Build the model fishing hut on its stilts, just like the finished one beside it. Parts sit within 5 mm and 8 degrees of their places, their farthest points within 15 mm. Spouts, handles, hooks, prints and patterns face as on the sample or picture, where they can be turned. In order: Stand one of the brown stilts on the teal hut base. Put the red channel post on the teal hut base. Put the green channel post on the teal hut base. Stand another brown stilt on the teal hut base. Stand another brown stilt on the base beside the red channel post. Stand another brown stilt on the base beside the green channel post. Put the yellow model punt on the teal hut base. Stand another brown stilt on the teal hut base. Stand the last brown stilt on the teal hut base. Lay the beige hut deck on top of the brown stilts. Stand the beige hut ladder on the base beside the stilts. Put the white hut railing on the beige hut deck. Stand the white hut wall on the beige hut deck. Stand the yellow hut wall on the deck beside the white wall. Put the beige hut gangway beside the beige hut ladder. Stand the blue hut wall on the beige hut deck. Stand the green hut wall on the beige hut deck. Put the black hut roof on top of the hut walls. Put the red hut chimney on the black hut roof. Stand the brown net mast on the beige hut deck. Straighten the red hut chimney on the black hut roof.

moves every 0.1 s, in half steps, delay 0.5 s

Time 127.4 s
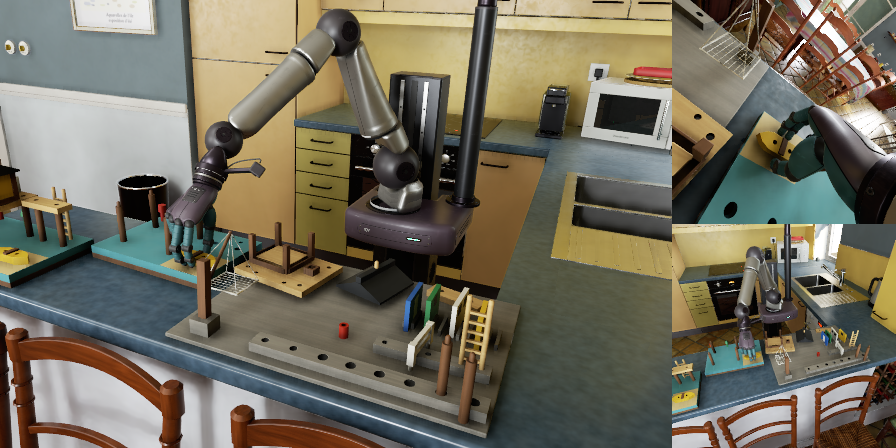C521 R437611494499600500455500411038t514520625i524573625m506574626r490541561l479540555e503508564

R515438494i500495500m500494500
R539428480t500503499m500498499
R565424465t500507498i500496499m500497498r500500499l500500498
R593428449t500502500i500499500m500498500r499500500l500500499
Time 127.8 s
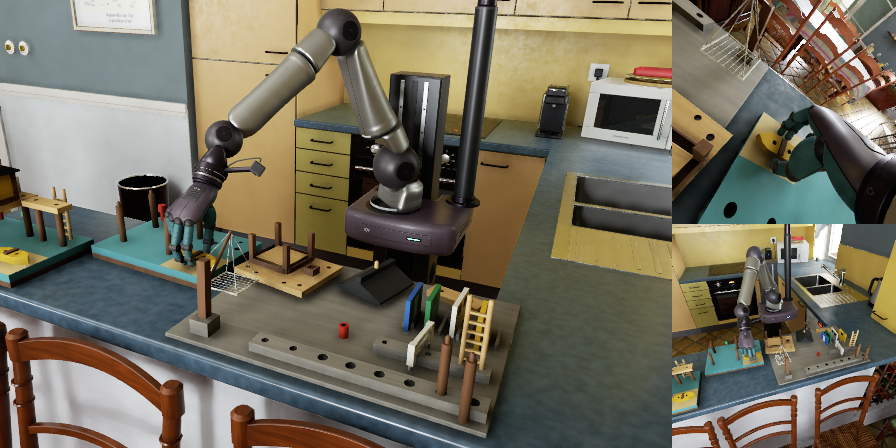C521 R437610494499600500455499411038t514520625i524573625m506574626r490541564l478540558e504507564

R609432436t500504499i500498499m500497499r500500499l500500499
R622440426501498498500t501507498i499496499m500496499r500500497l500500497
R628448419t500498501i500501501m500501501r500500501l500500501
R633454412i500502501
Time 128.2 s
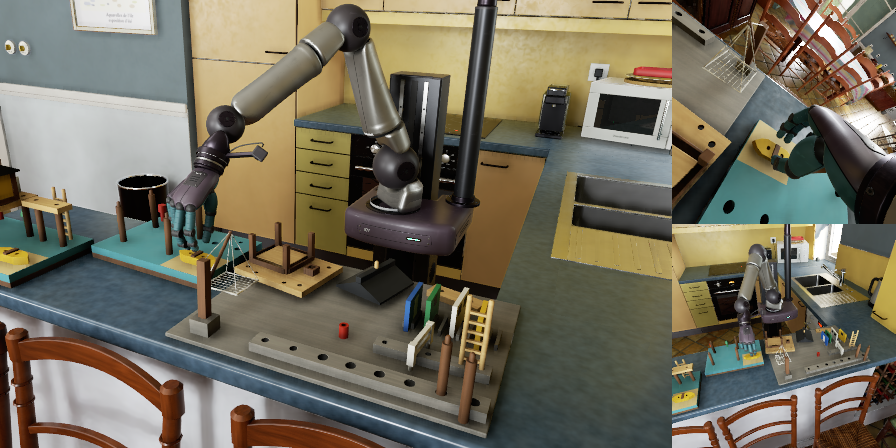C521 R439601492498600500455499411027t515526624i524568625m506568625r490541566l479539560e510505564

R633460407498498499500t499494502m500503501r500500502l500500502
R631464403r500500501
R629468401
R627472397
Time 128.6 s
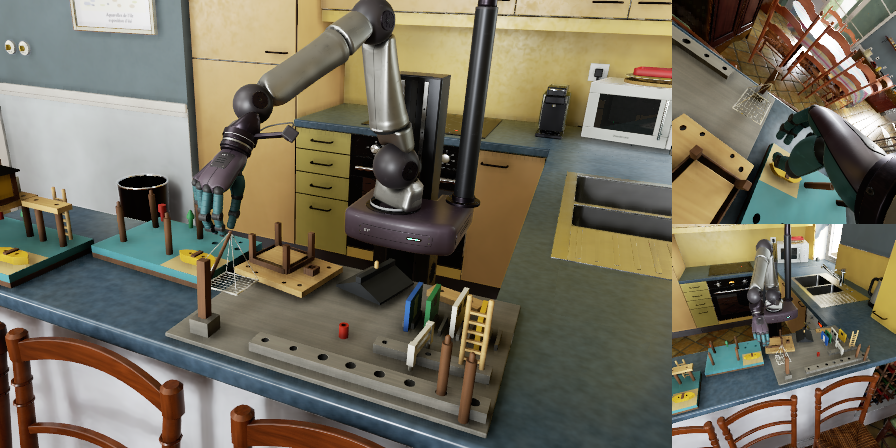C521 R456590482499600500455500411018t516531623i524565624m506564624r490540564l479539558e523501564

R625476393498498499500
R622480391
R621484387
R617488384
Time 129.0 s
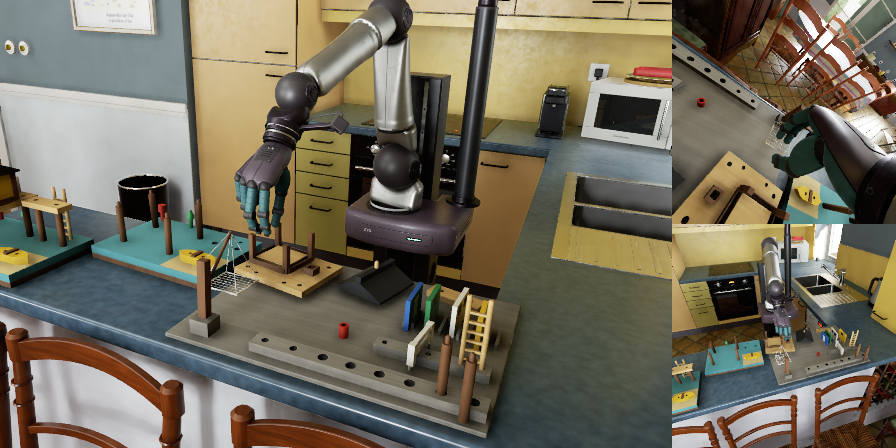C521 R478583467499600500456500410024t515528625i524566625m506566625r490540566l478539559e531499563

R614492382500498500500
R613498380
R608502379498498499500
R600508383
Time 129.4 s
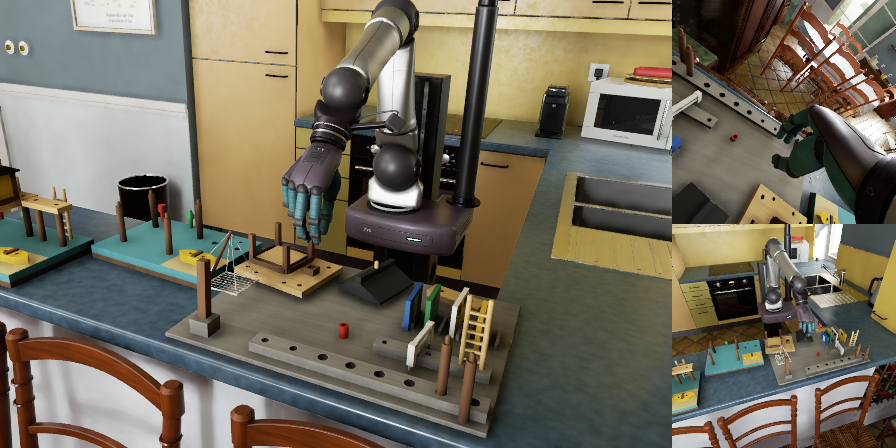C521 R499579448499600500457500410024t515527625i524566625m506567625r490540566l478539559e533501555

R590516390498498499500
R575524404
R560530420
R543532444
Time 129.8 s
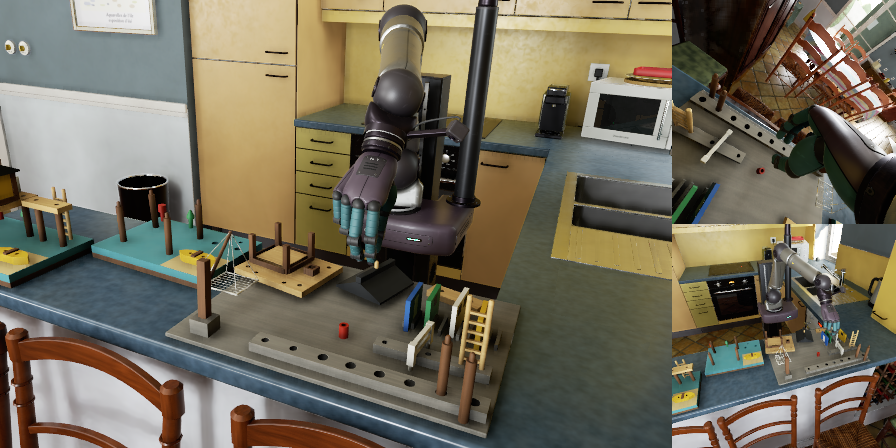C521 R519577428499600501458500409024t515527625i524566625m506567625r490540566l478539559e536506540

R526532465
R514526483
R505518494
hold
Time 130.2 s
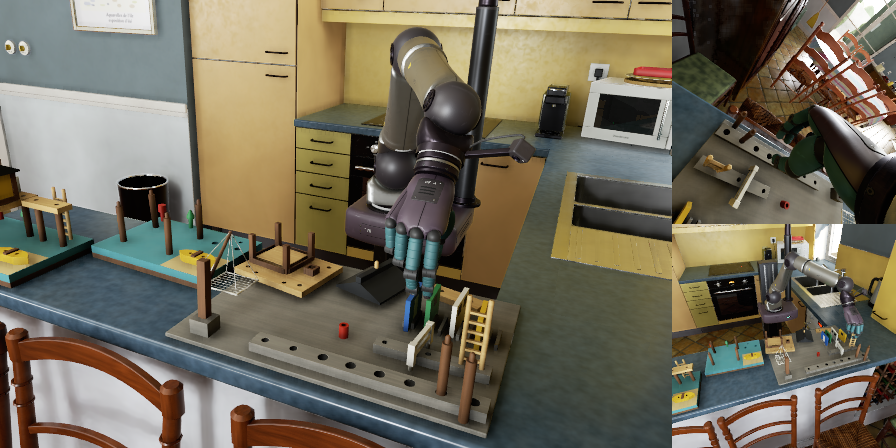C521 R536581406500600501459501409024t515527625i524566625m506567625r490540566l478539559e542519519

hold
hold
hold
hold
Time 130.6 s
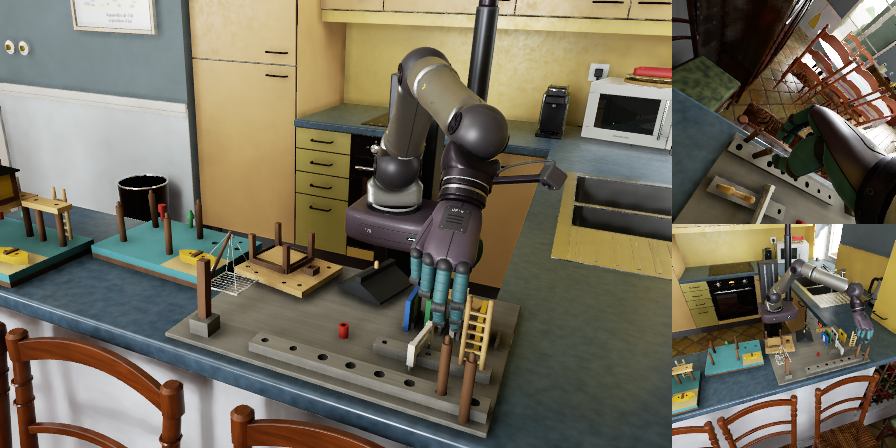C521 R541586400500600500459500409024t515527625i524566625m506567625r490540566l478539559e544524514

hold
hold
R496498505
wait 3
R499496502
hold
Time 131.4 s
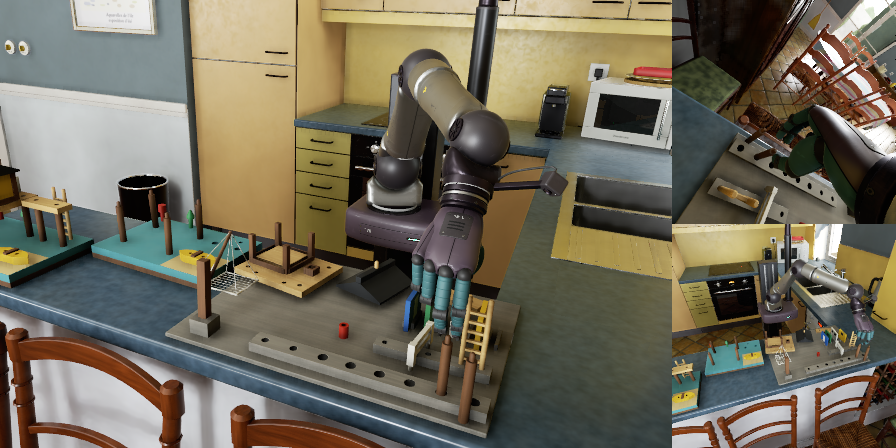C521 R541587400500600500459500409024t515527625i524566625m506567625r490540566l478539559e544524514

hold
hold
hold
hold
hold
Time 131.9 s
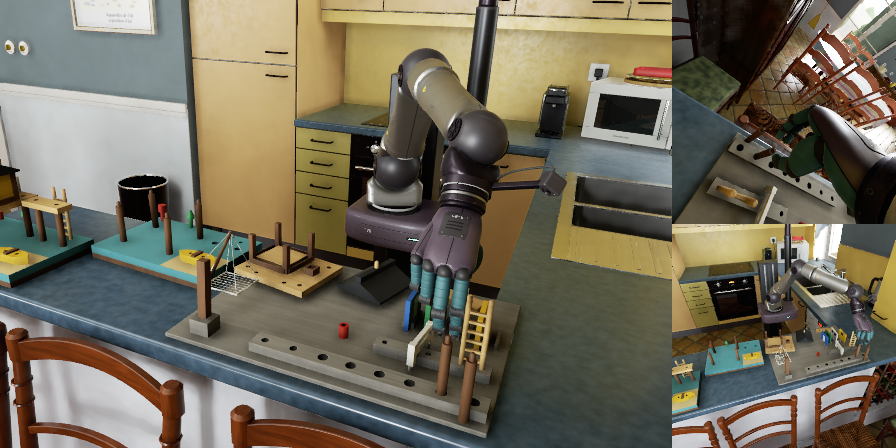C521 R541587400500600500459500409024t515527625i524566625m506567625r490540566l478539559e544524515

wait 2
R499506504
R499516504
R501536506
R501552506
R501568506
R499572504
R500566503
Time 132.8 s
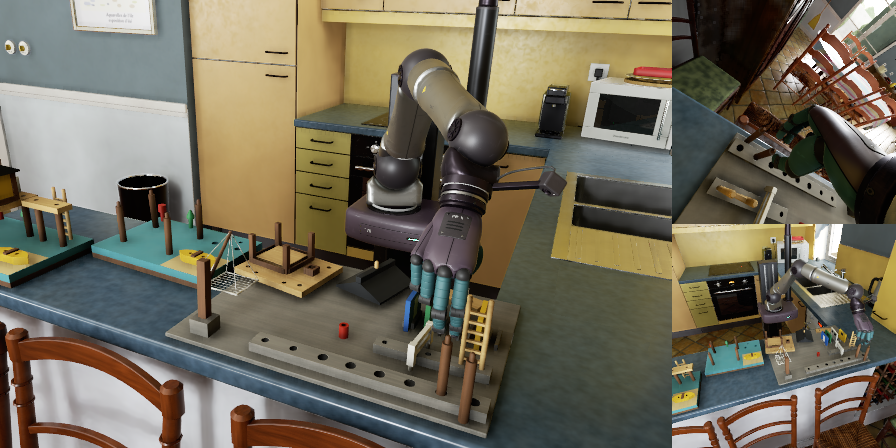C521 R541588400500600500459500409024t515527625i524566625m506567625r490540566l478539559e544524514

R500550503t500506500i500495500m500496500
R500532503
R497518503t500506500i500495500m500495500
Rt500505500i500494500m500495500
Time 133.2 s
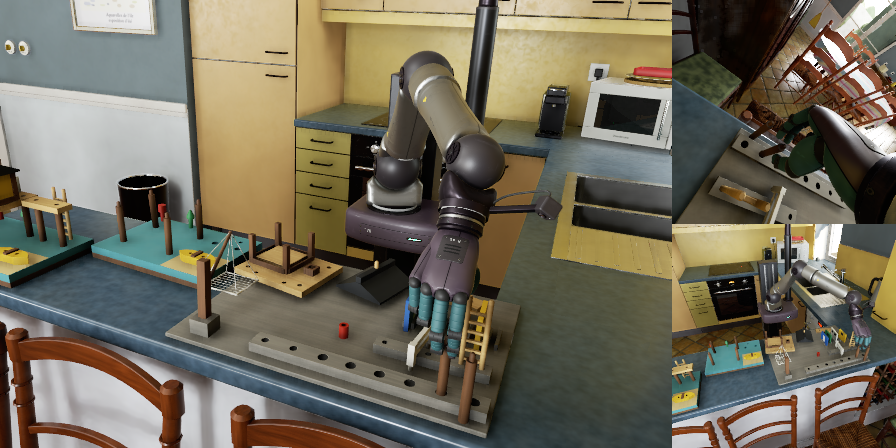C521 R541597400500600500459500409024t515527625i524566625m506567625r490540566l478539559e544525514

Rt500505500i500495500m500495500
Rt500505500i500494500m500495500
Rt500500499i500494500m500501500
Ri500494500m500501500
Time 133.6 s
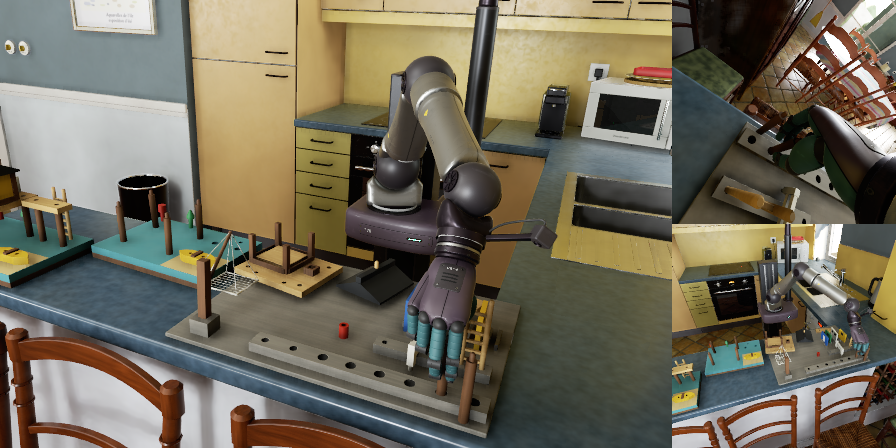C521 R541605400500600500459500409014t515533625i524562625m506563625r490540566l478539559e545527512

Rt500505499i500498499m500497499
Rt501513497i499497498m500493498r500500498l501500498
Rt501515496i498496497m500492497r500500497
Rl501501497
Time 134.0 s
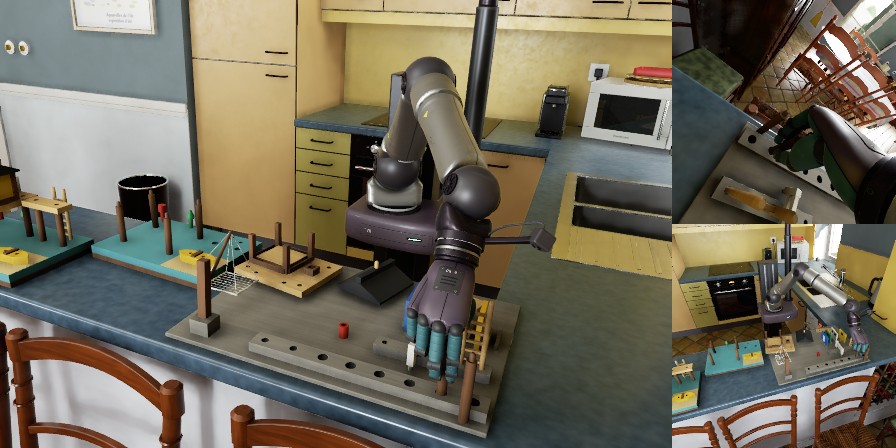C521 R541606400500600500459500409007t515536625i524556626m506559626r490540566l478539559e545527511

Rm499492496r500500497
Rm499491496r500500497l501500498
Rl500500498
R500494503r500500497l500500498
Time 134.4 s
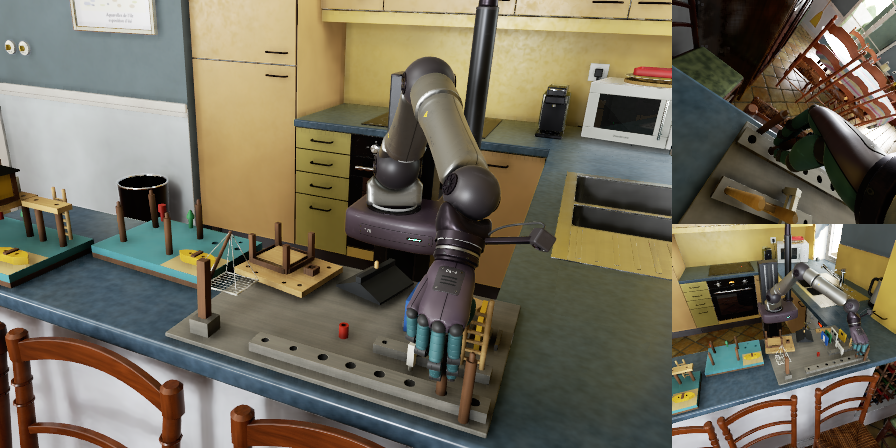C521 R541606400500600500459500409004t515537624i524553625m506560626r490540565l479539558e545527511

R499486504
R497472503t500512496i500497499r500501497l500501498
R495460506
R480452515500498500500
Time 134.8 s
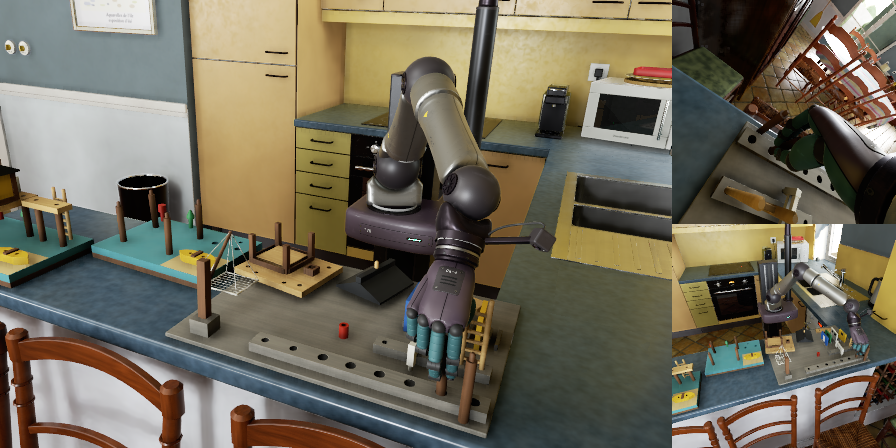C521 R541606400500600500459500409003t515538624i523553624m506560626r490540561l479540555e545527511

R459450534500496500500r500501498l500501498
R433452554500492500500
R414456571500490500500
R398462584500488500500i499498500r499501499
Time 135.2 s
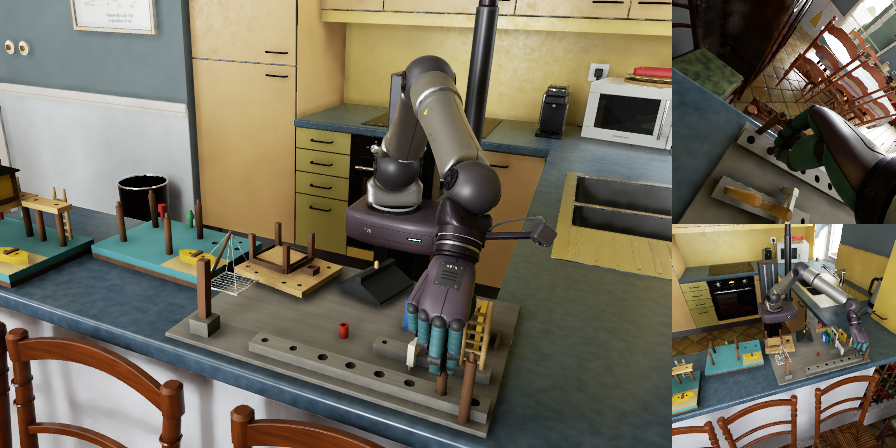C521 R541602400500600500459500409003t515538624i523552624m506560626r490541558l479541553e545526512

R386468596500488500500
R380472603500486500500
R378476612501486498500
R380478616501486498500
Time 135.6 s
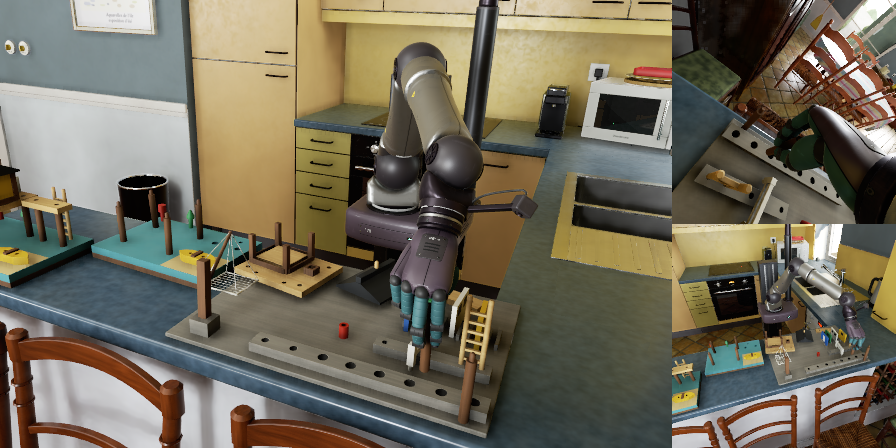C521 R532595407500600500462500408003t515538624i524552624m506560626r490542556l478542551e539519520

R380480619500486500500
R383482621500484500500e446474595
R386486624500484500500
R388488625500484500500
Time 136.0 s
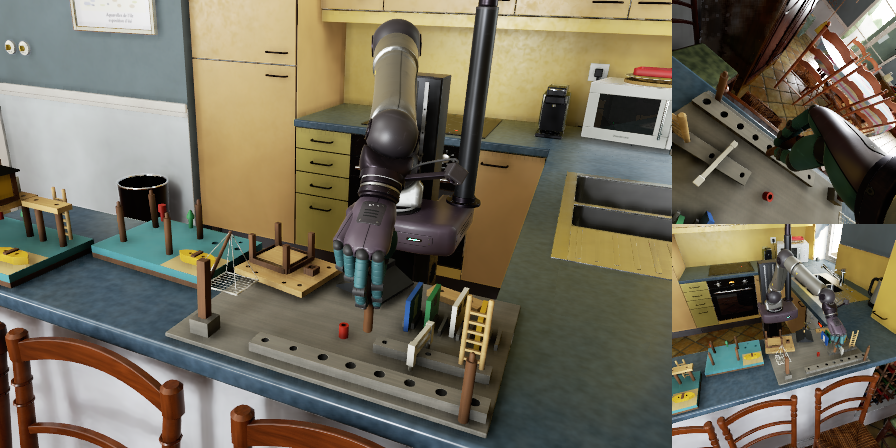C521 R512590424500600500469500405003t515538624i523552625m506560626r490542556l478542551e529510535

R390490629500486500500t499512496i500499499r500501500
R393492632500486500500
R396494634500486500500
R397498636500484500500
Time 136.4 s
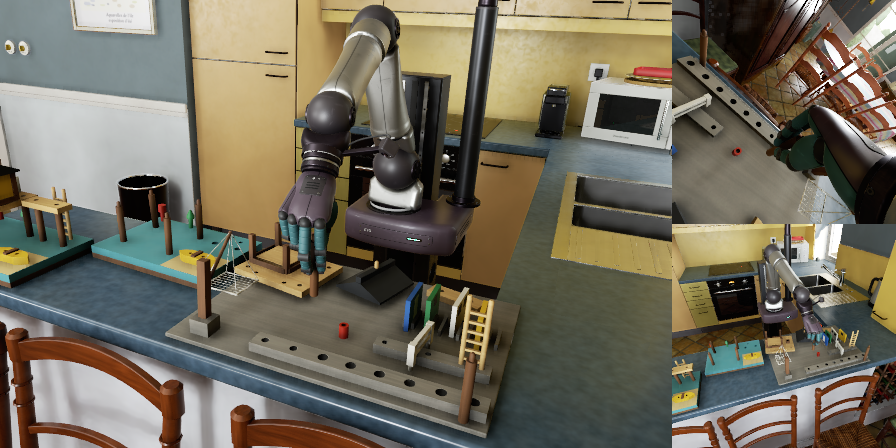C521 R492587444500600500478500403003t515538624i523552625m506560626r490542556l478542551e520505551

R400500638500484500500
R405502639500484500500
R408504642502486501500
R415508640502486501500
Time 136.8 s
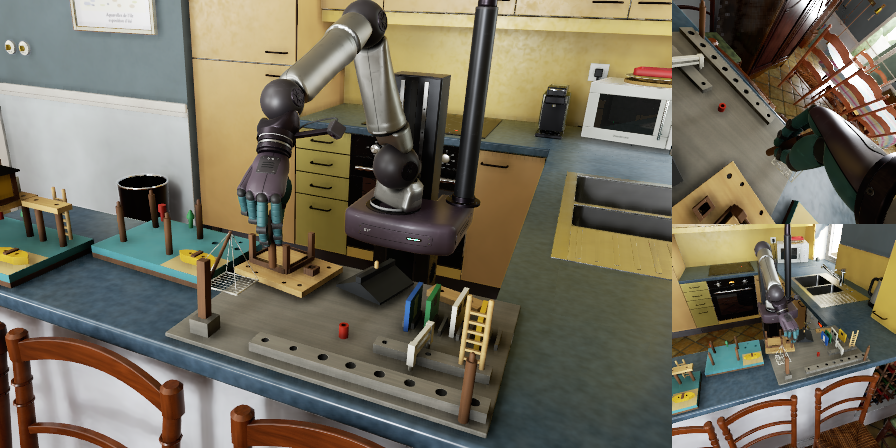C521 R474586465500600500486500401003t515538624i524552625m506560626r490543556l478542551e516502565

R421512635501486498500
R432518622501488498500
R443522605500490500500
R457524584500492500500
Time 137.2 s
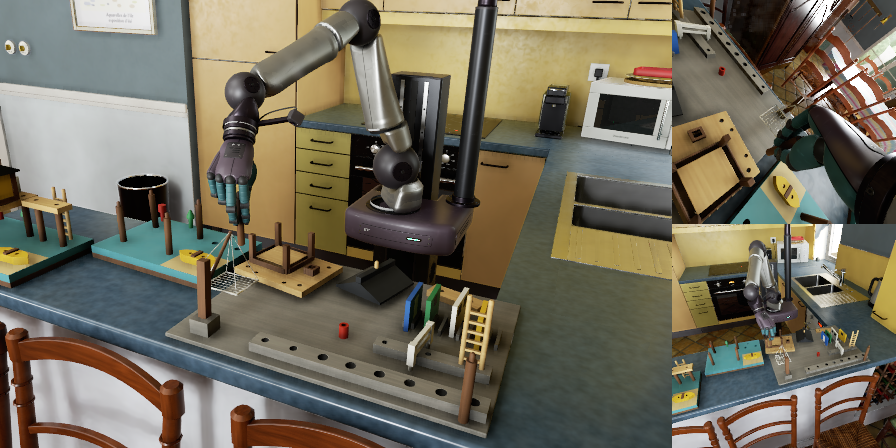C521 R457586488500600499495499400003t515538624i524552625m506560626r490543556l478542551e514502574

R471526561500494500500t498512496i500499500m500490495
R481524539
R491520521502498501500
R498512509
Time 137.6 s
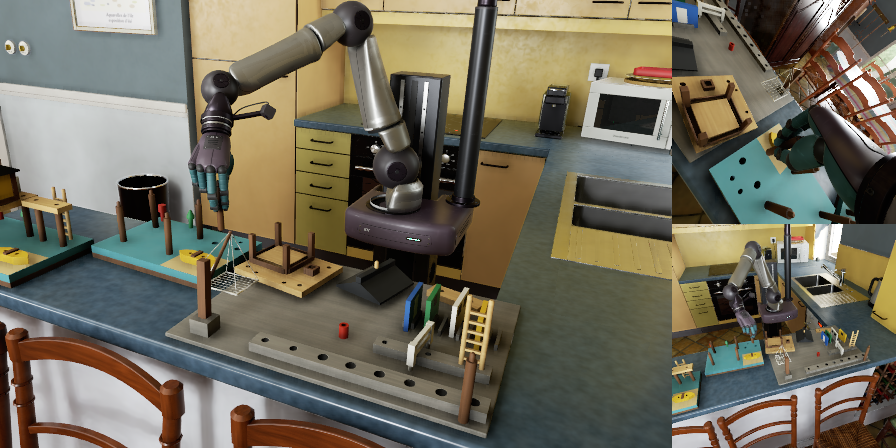C521 R446588507500600500501500400003t515538624i524552625m506560626r490543556l478542551e511503579

hold
hold
hold
hold
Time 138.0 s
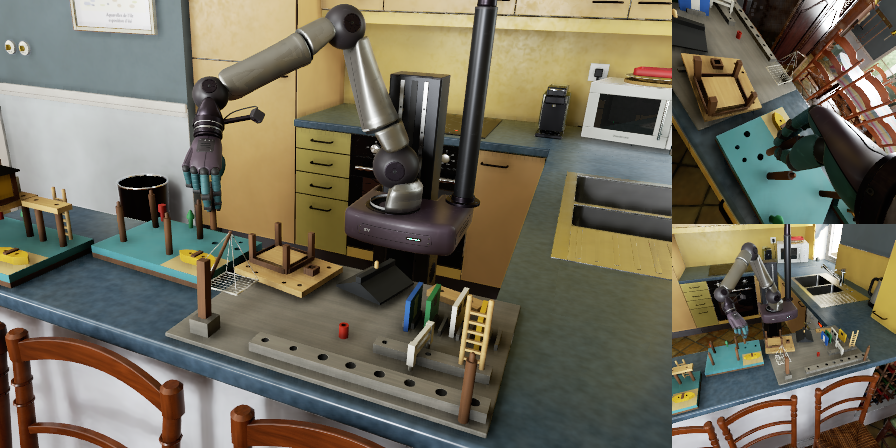C521 R441593518500600500505500400003t515538624i524552625m506560626r490543556l478542551e506505583

hold
hold
hold
R503500500
hold
hold
R503498500
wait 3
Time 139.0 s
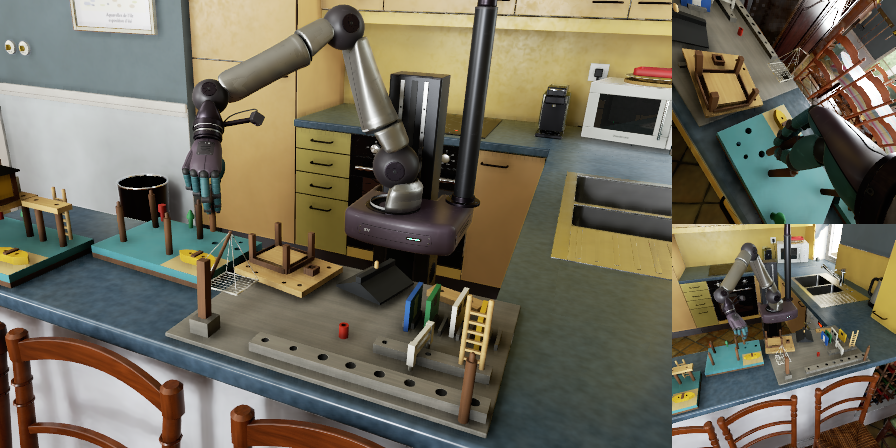C521 R441594518500600500505500400003t515538624i524552625m506560626r490543556l478542551e506505583

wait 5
R503510505496500499500
R504522508493500499500t500513496m499489495
R504528508
R503528505
R502522501
R502518501
R502516501
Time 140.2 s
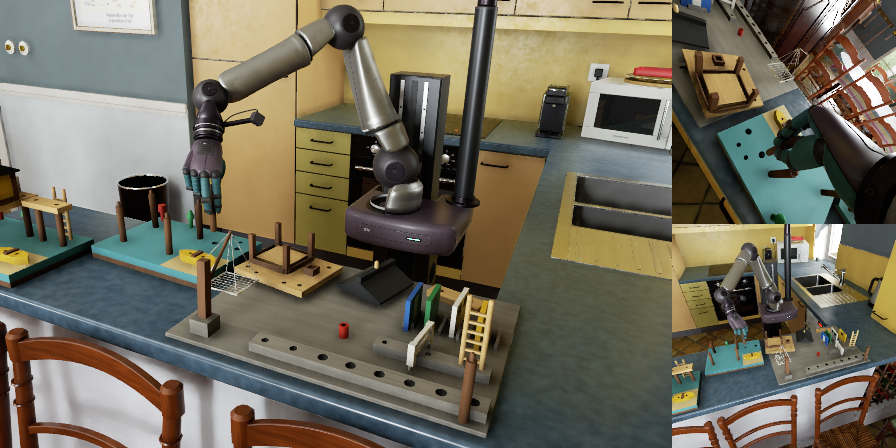C521 R441594518500600500505500400003t515538624i524552625m506560626r490543556l478542551e506505583

R502514501
R503512500t499513494m500488494
R502510501i499499499
R502508501t499514494i499498499m500487494
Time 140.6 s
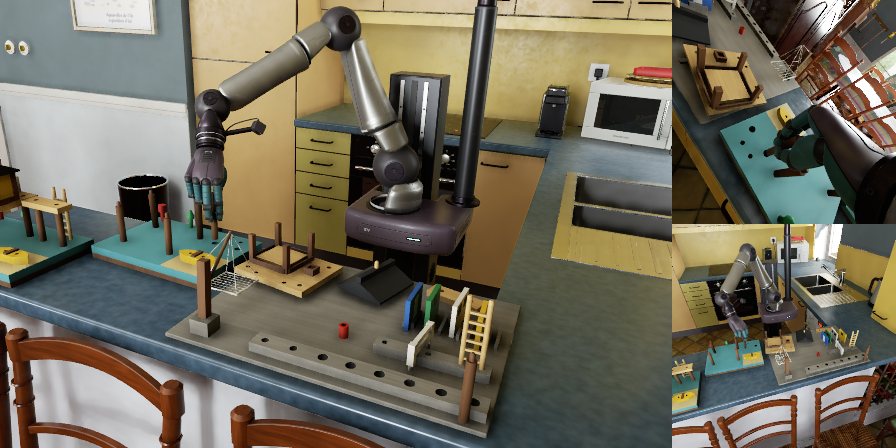C521 R441599518500600497505497400002t515539624i524552625m506560626r490543556l478542551e504507584

Rt499516494
R502506501t499517493i499498499
hold
hold
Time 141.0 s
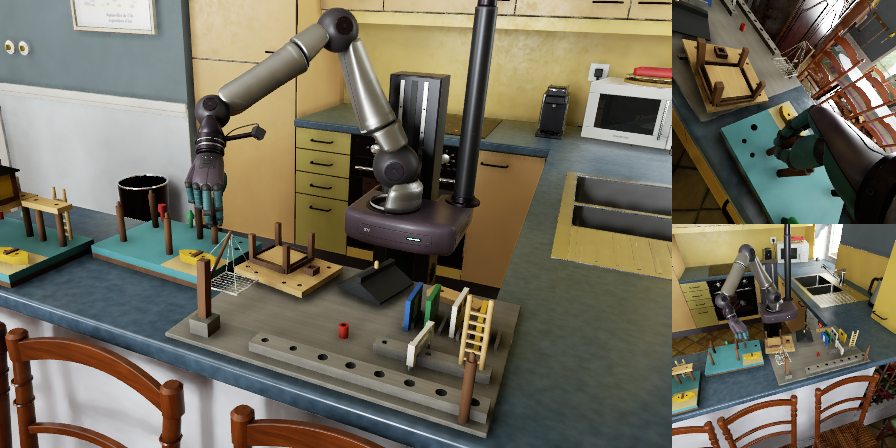C521 R441602518500600497505497400002t515539624i524552625m506560626r490543556l478542551e503507585

R502502501500500500500t499508497i500499499m499493497
R502498501t500499500i500499500m500499500
Rt500497500i500502500m500502500
R502494501t500496500i500504500m501504500
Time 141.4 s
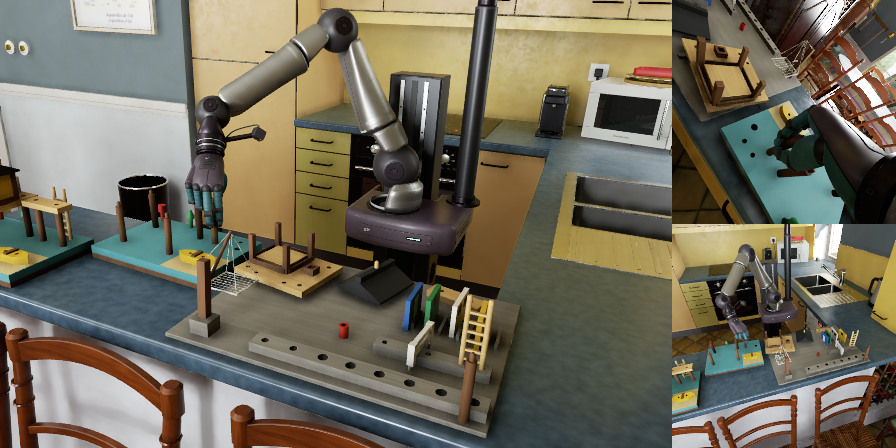C521 R441602518500600497505497400002t515539624i523552624m507560625r490543556l478542551e503507585

R500482503t500496500i500505500m500504500
R499468502
R500452500i500505501m500499500r500499502l500499501
R501442498t500498500
R500442500i500504501r500497503l500499503
R500452500t500503501i500497501m500494500r500498509l501498508
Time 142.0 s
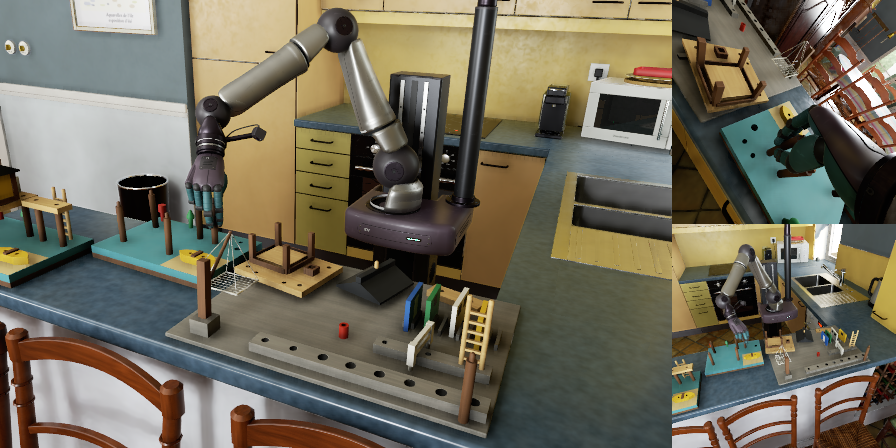C521 R441602518500600497505497400008t515536624i523555624m507563625r490543556l478542551e503507585

R502470501t500503501i500496500
R502484501t500504501i500494500m500494500
R502494501t500505500i500494500m500494500
Rt500506500i500495500m500499500
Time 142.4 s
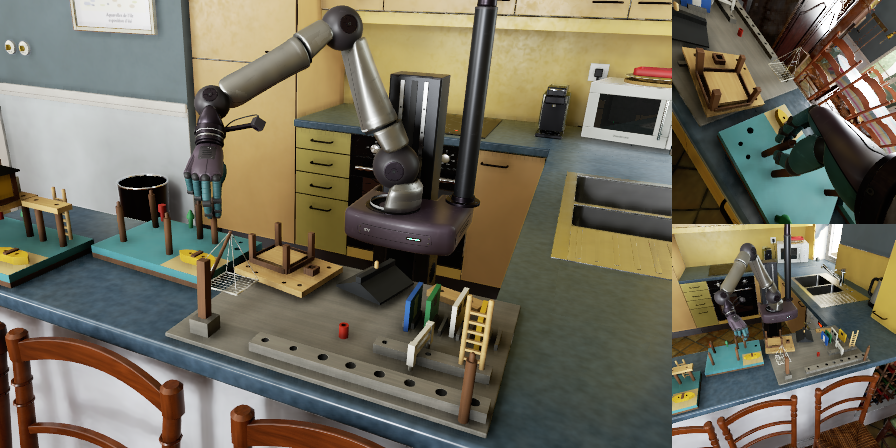C521 R441594518500600497505497400014t515533624i523560625m507563625r490542558l478541552e507505584

Rt500506499i500495499
R502502501t500503499i500498499m499496498
R502508501t500506497i499497498m499493497r500500498l500500498
R502514501t501509496i499496498m499490496r500500497l501500497
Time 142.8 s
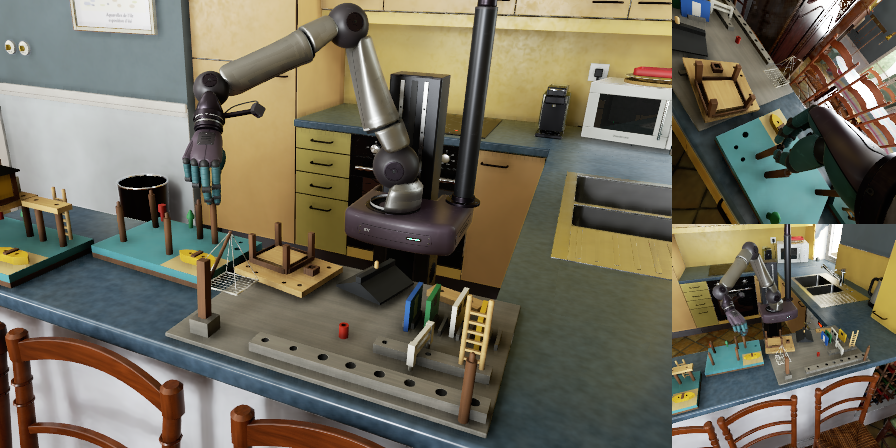C521 R441589518500600497505497400007t515535625i523557626m507558626r490540566l479539559e509504584

R502520504t501512495e490506510
R502524504r500500497l501501497
R502528507t501511496r500500497
R502532504t501510497l500500498
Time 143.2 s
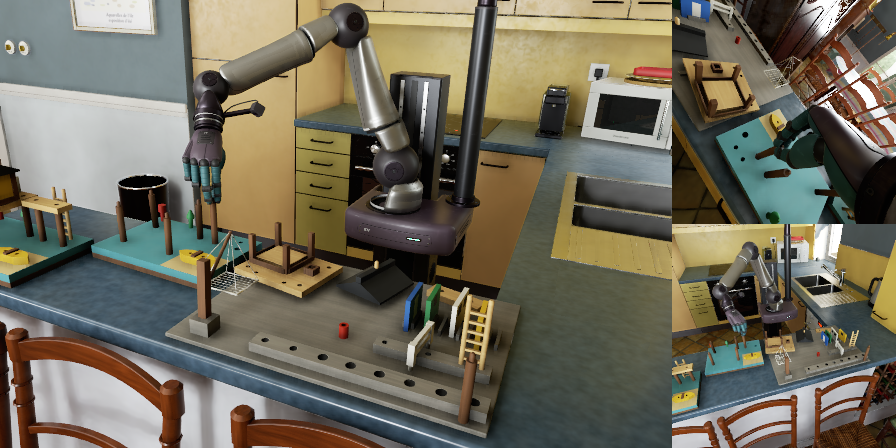C521 R441589518500600497505497400000t515539625i524551625m506558626r490540566l479539560e509504584

R502536504r500500497l500500498
R502540504
R501546506r500501497l500501498
R501548506
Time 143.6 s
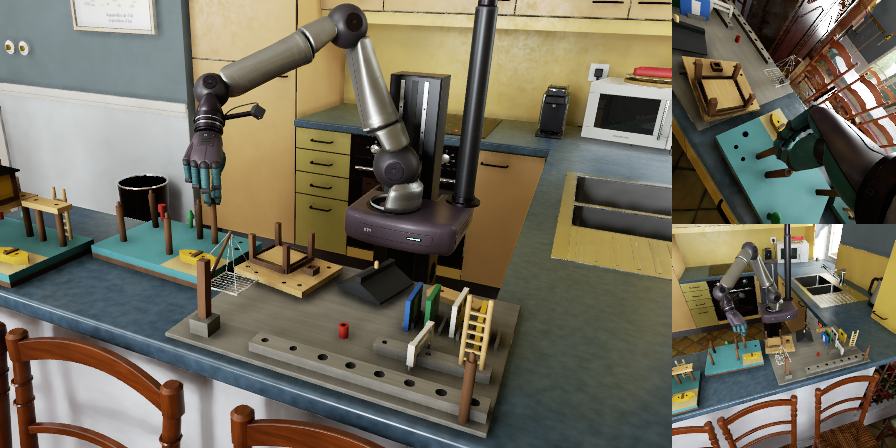C521 R441590518500600496505496400000t515540623i523550624m506557626r490540563l479539557e508505584

hold
Rm500491496r500501498l500501498
Rt500504499i499500500m500492497r500501499l500501499
hold
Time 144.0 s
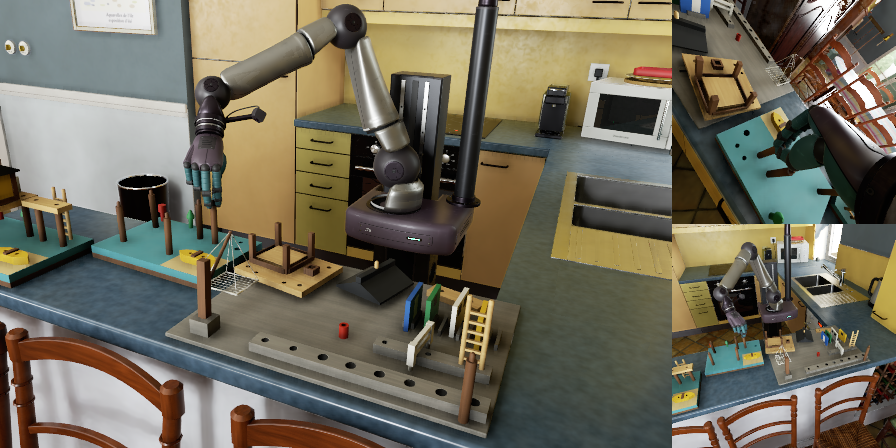C521 R441592519499600496504496400000t516541623i523549624m506558626r490540559l479540554e507505585

Rr500501502l501500502
hold
R501524498
R501510496
R501502493
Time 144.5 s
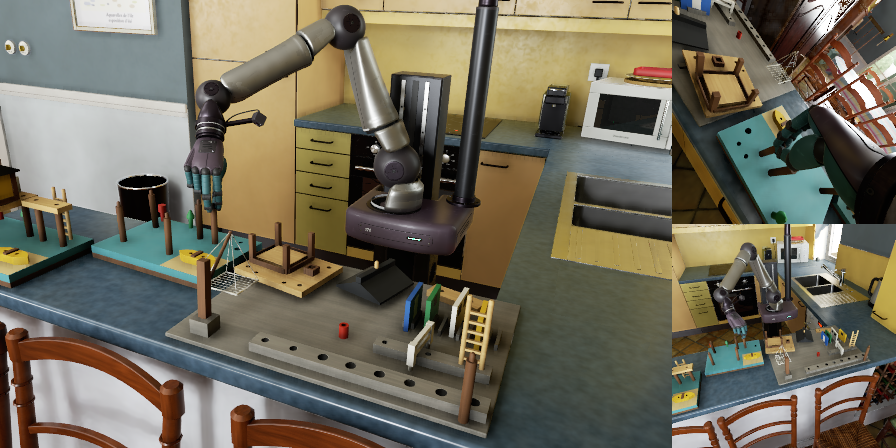C521 R441593519499600496504496400000t516541623i523550624m506559626r490541557l478541552e506506585

hold
hold
R501504498t500508498i500499500
hold
Rt500510497i500498500m500492497r499500499l500500499
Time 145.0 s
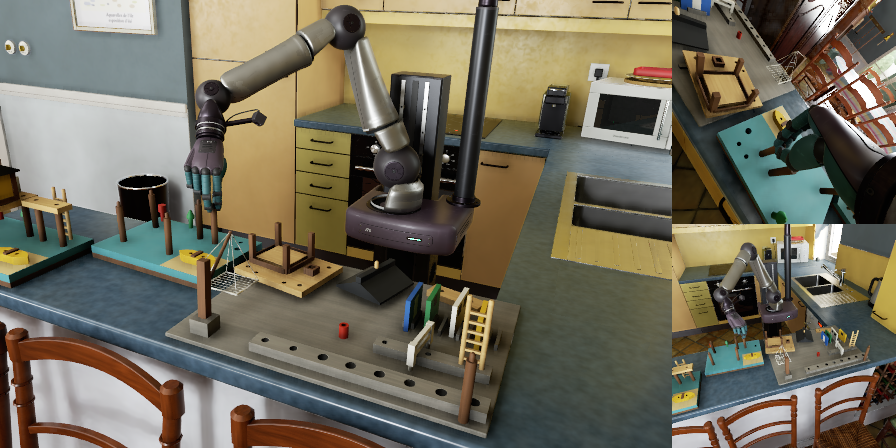C521 R441593519499600496504496400000t516541623i523550624m506558626r490542559l479541553e507506585

Rt500511496i500498499r499500498l500500498
R504506498m500491496
R506504499r500501498
R506502499
R506500499t499508497m500493497
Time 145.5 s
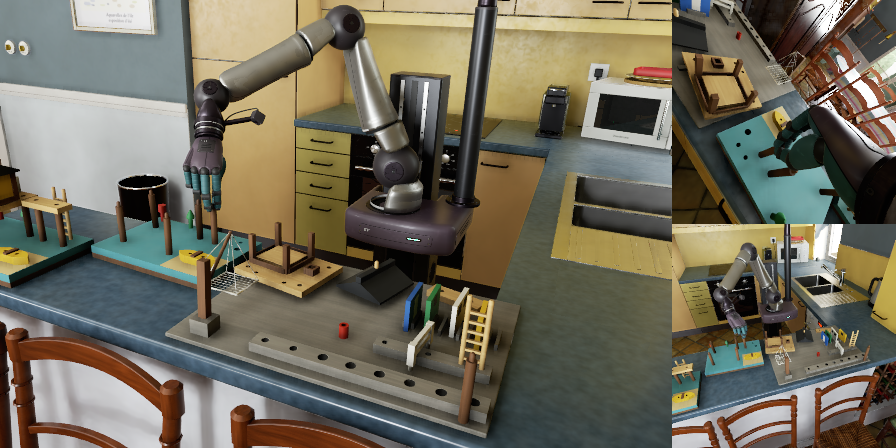C521 R441593518500600497504497400000t516541624i523549624m506558626r490542559l479541553e507506585

Rt500503499i500499500m500498499r500499500
R503498500t500499500i500501500m500501500r500499501
Rt500496500i500504500m500503500
R502500501t500494500i501507501m500505500
R502500501t499492500i501511501m500505499r500500502l500500503
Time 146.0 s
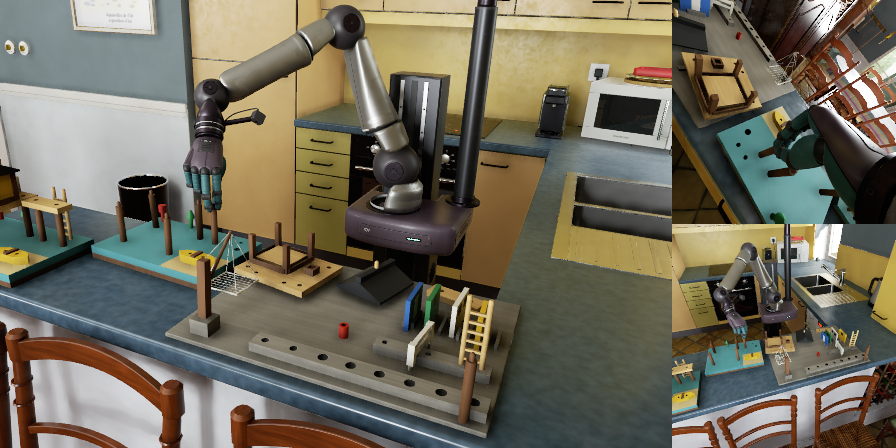C521 R441593518500600497504497400000t517541624i523549624m506558627r490543556l478541551e507505585

Rt499495500i500510501m500502499r500497504l500499503
Ri500506501m500499499r500499506l501497504
Rt499500501r500500504l501498504
R502498501r500501503l500499504
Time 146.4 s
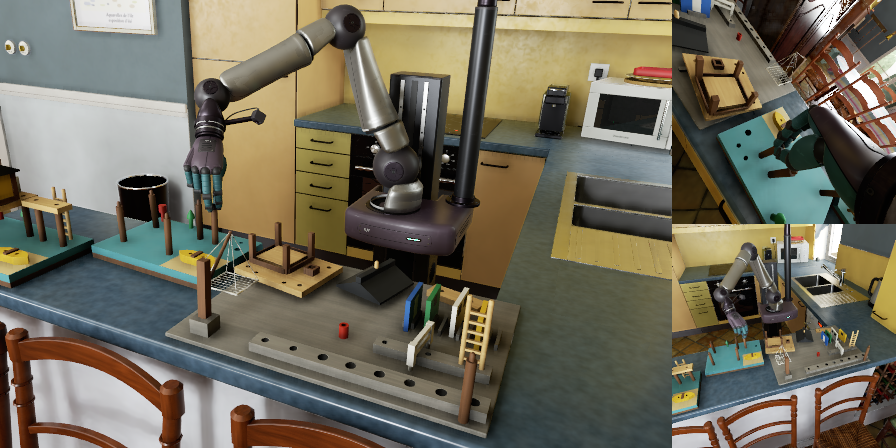C521 R441593518500600497505497400004t517537624i523552624m506561627r490542557l478541551e507505585

R502496501r500500502
R502488501r500500502l500500502
R503478500r500500502
R506466492
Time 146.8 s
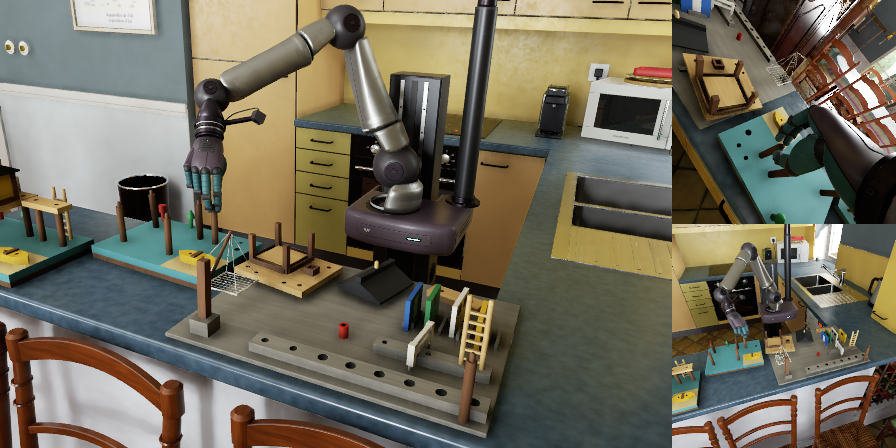C521 R441593518500600497505497400014t516533624i524561625m506562626r490540562l479539555e507505585

R511456480t500494500i500505500m500505500
R524456458
R536460434500502500500
R550466410
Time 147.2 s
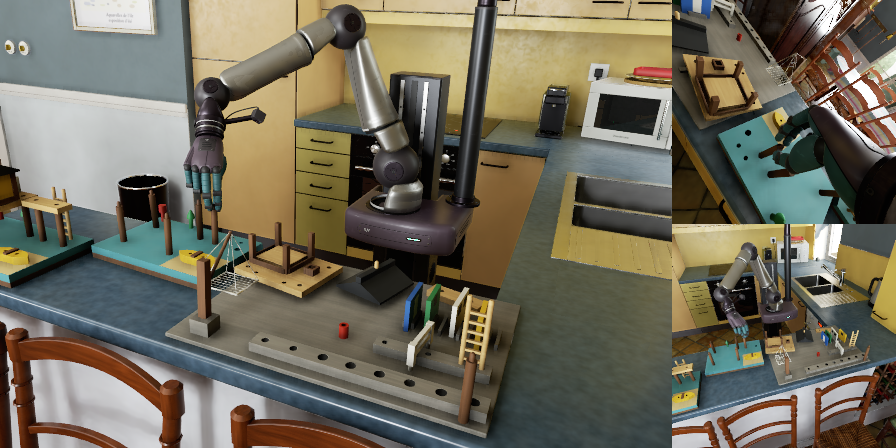C521 R441592518500600497505497400014t515533625i524562626m506562625r490541565l478539559e507505585

R560468391
R571474378500502500500
R578476370502504501500
R583480366
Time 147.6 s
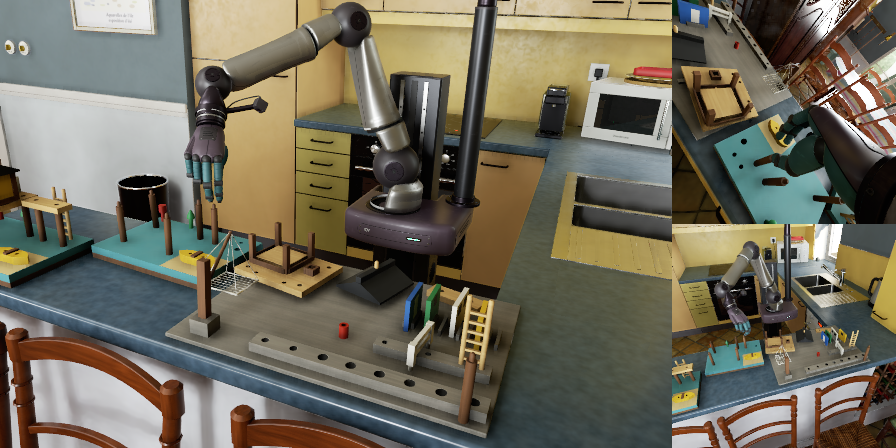C521 R444585514500600497505497400023t515528625i524566626m506566625r490541566l478539559e510504583

R586484366500504500500
R590488367
R593490370500504500500
R595490371
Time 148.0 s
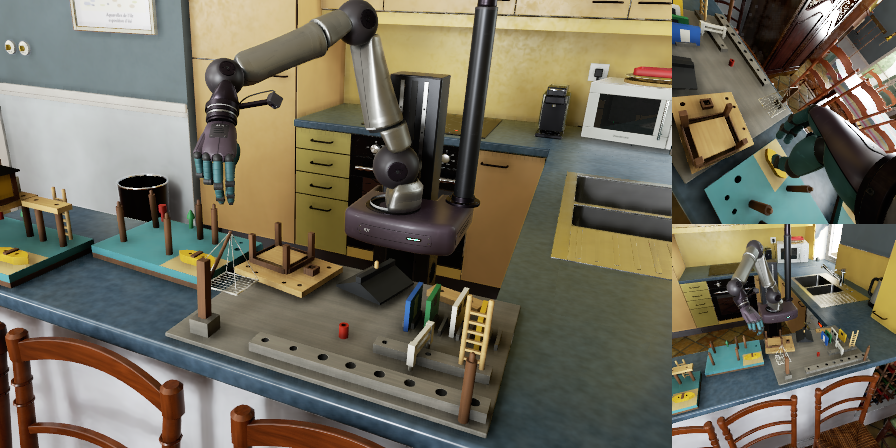C521 R455580492500600498503498400025t515527625i524566626m506567625r490541566l478539559e514502576

R599492372500504500500
R599494375
R604496376499504502500
R606496380499504502500
